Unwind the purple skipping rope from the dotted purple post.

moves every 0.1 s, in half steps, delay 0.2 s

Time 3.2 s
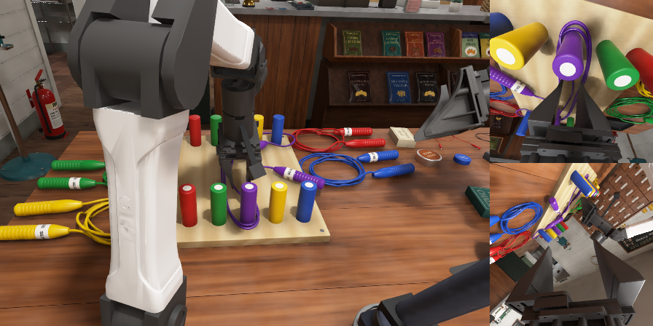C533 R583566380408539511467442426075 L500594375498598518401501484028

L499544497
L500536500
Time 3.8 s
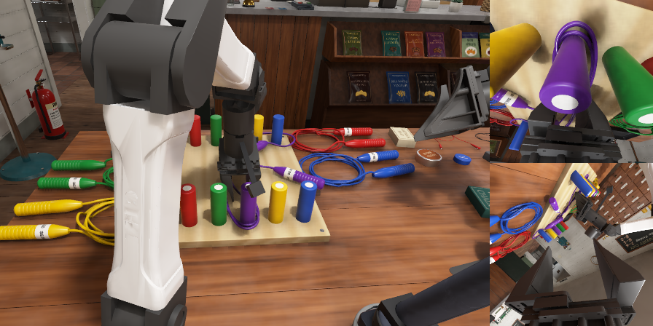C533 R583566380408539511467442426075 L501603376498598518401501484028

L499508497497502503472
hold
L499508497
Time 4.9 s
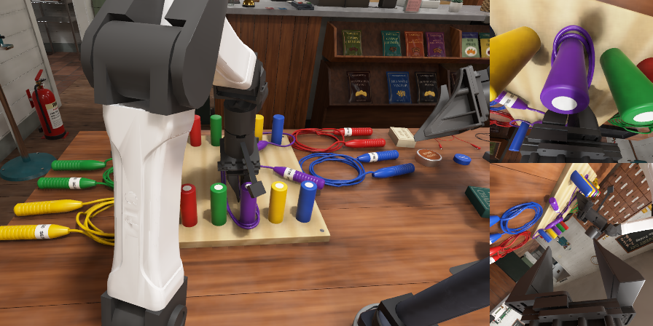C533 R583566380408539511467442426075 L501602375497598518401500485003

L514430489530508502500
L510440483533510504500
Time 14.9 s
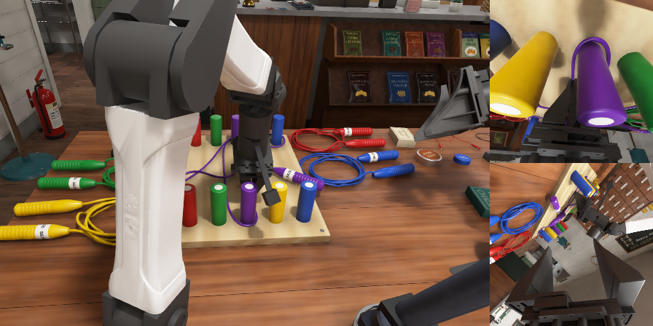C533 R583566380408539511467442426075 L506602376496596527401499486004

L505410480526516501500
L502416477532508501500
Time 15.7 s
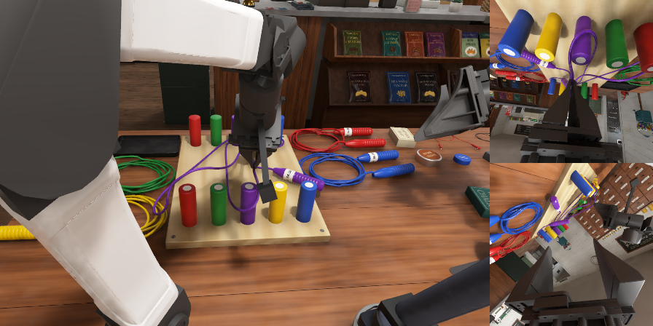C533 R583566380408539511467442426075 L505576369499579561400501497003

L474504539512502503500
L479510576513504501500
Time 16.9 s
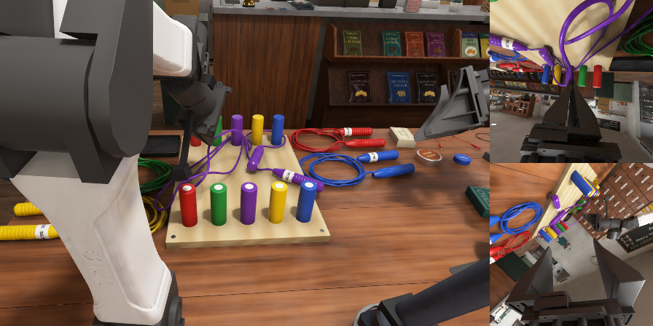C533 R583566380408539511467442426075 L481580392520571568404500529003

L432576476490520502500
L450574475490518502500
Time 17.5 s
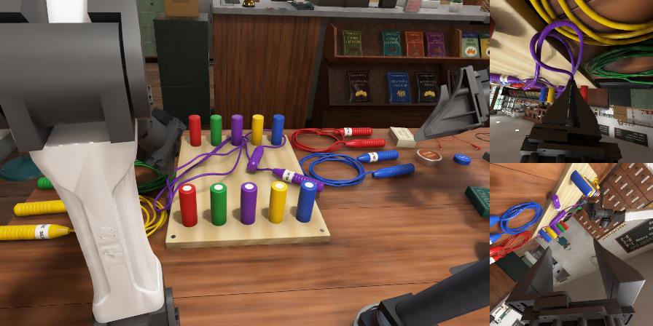C533 R583566380408539511467442426075 L463597386530576557411500546004

L498508499
hold
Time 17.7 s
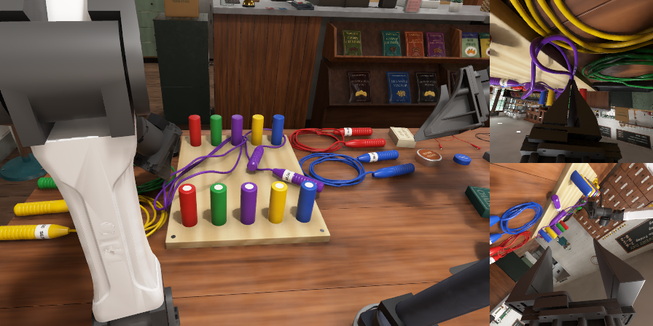C533 R583566380408539511467442426075 L461599386530577557412500548004

L498506499500500500527
hold
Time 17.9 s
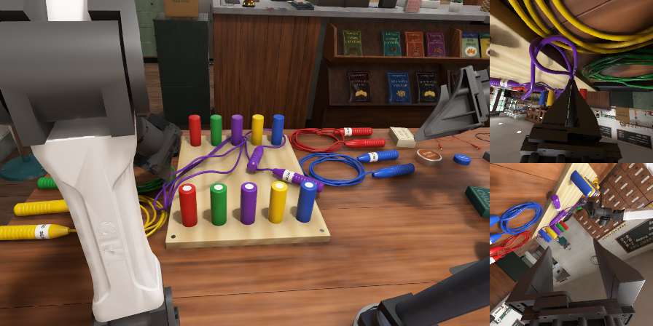C533 R583566380408539511467442426075 L461599386530577556412500548004

hold
hold
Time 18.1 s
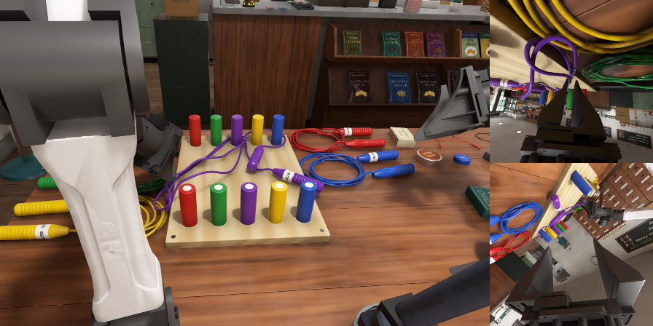C533 R583566380408539511467442426075 L461599386530577557412499548024

L499502497
L499484497
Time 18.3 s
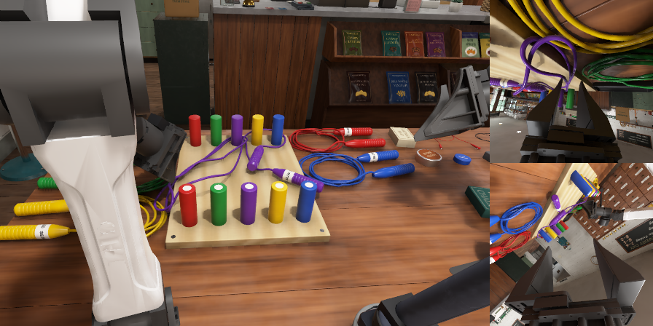C533 R583566380408539511467442426075 L461599386530577557412499548031

L499460497
L497432501503498499500
L494414504506492501500
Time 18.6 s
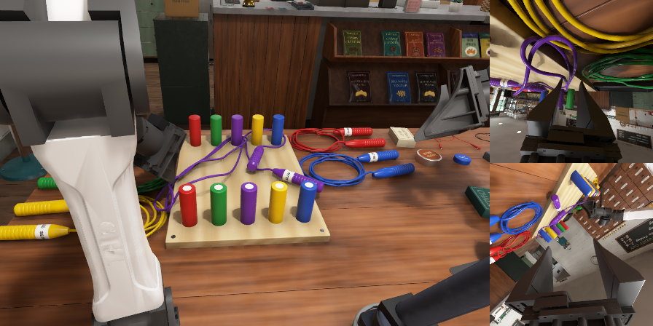C533 R583566380408539511467442426075 L461599385531577556412500548031

L492412499509478500500
L490416489512464499500
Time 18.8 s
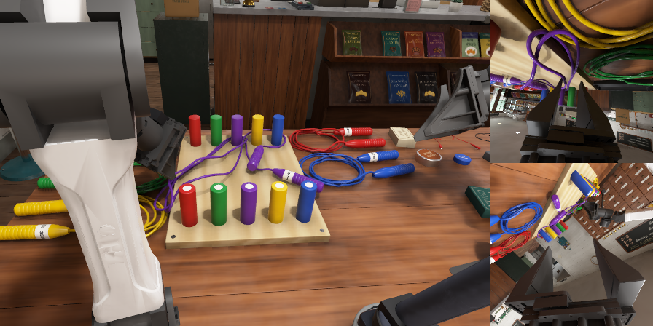C533 R583566380408539511467442426075 L462594385531577555412501548031

L489420484513456499500
L490424483512454499500
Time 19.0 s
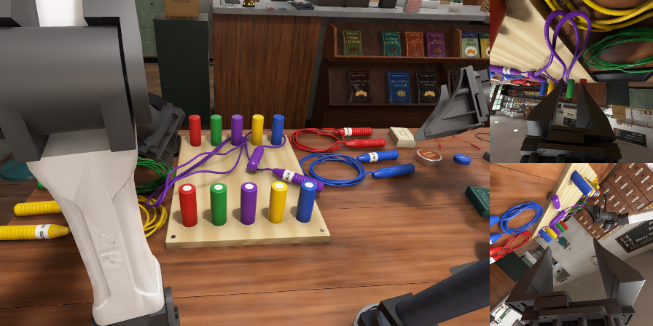C533 R583566380408539511467442426075 L461587385528576559410500543031

L492430479510454498500
L495432478510454498500
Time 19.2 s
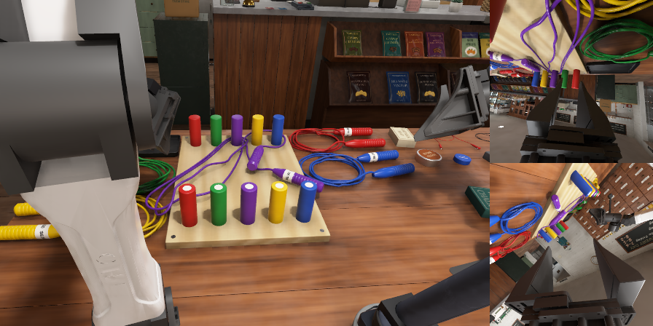C533 R583566380408539511467442426075 L460578384519573566404499530031

L496428480512456499500
L497426483513460499500
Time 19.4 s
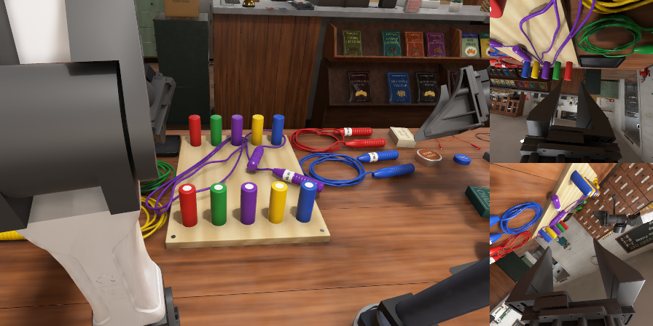C533 R583566380408539510467442426075 L459572382509571570401499514031

L497436488511468500500
L498452490509476500500
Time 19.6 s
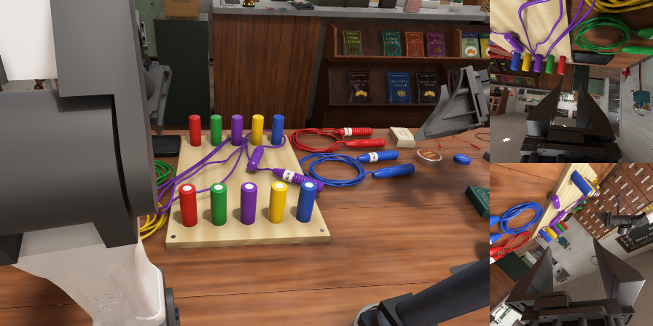C533 R583566380408539511467442426075 L458567380499569573400499499031

L501472494504486500500
hold
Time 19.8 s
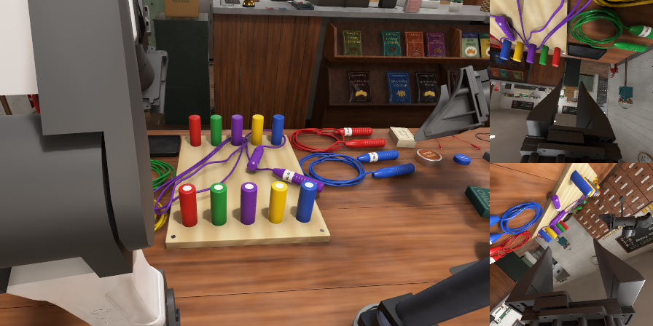C533 R583566380408539511467442426075 L458561379490566575401499488031

hold
hold
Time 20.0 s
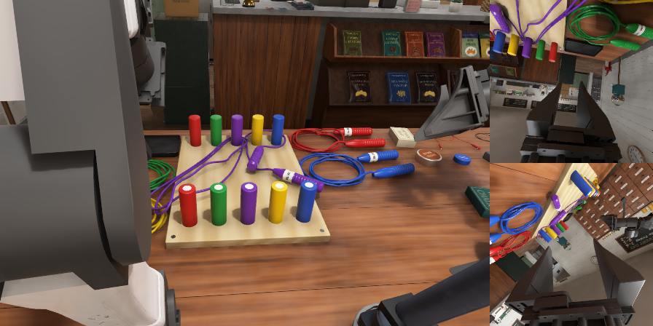C533 R583566380408539511467442426075 L458558378486565575402500482031

hold
hold
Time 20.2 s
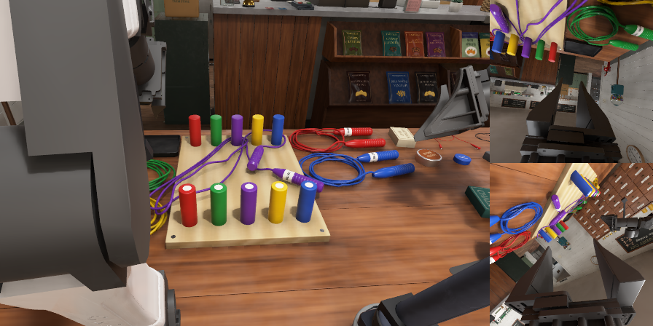C533 R583566380408539511467442426075 L458558378486565575402500482031

hold
hold
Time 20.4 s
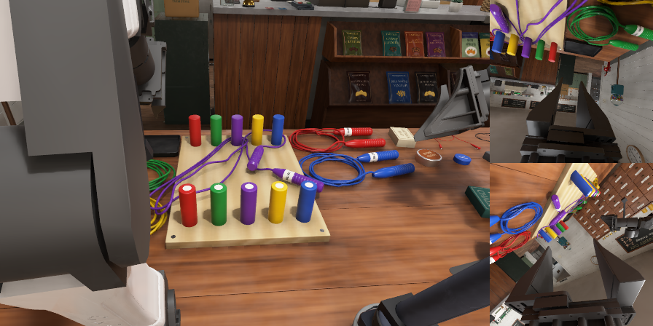C533 R583566380408539511467442426075 L458558378486565575402500482031

hold
hold
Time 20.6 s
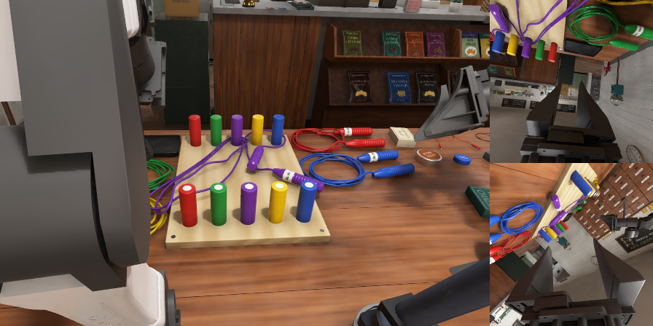C533 R583566380408539511467442426075 L458558378486565575402500482031

L501490498
hold
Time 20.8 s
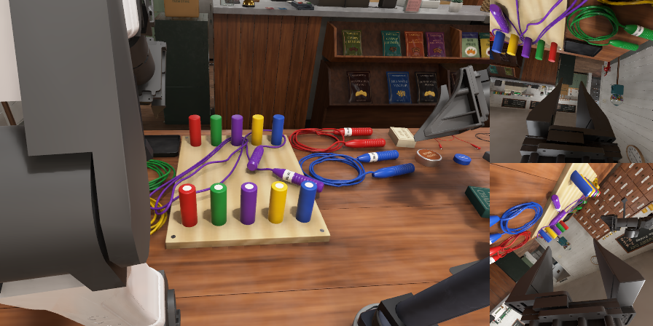C533 R583566380408539511467442426075 L458558378486565575402500482031

done
